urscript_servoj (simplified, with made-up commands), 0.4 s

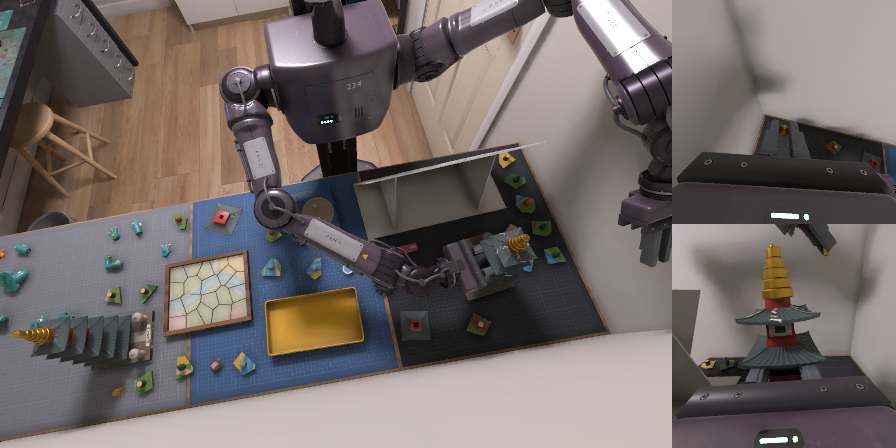R joints 74 0 -90 54 -1 40 -107, 569 282 162, -7 100 0, 100 7 0, 35. L joints -24 135 25 79 -47 21 -51, 662 445 325, 67 7 -74, 11 -99 0, 13. Torso joints 591. Base. Camera 713 -84 897, -39 1 -92, 21 97 -8
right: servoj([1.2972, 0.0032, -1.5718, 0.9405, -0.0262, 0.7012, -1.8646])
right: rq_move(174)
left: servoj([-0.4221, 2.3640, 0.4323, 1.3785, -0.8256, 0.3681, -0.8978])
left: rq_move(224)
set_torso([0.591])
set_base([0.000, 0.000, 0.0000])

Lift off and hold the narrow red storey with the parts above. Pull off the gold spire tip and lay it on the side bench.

right: servoj([1.3817, 0.0351, -1.5289, 1.0172, -0.0683, 0.6539, -1.8011])
right: rq_move(255)
left: servoj([-0.4766, 2.3426, 0.4284, 1.4006, -0.7717, 0.3149, -0.8813])
left: rq_move(255)
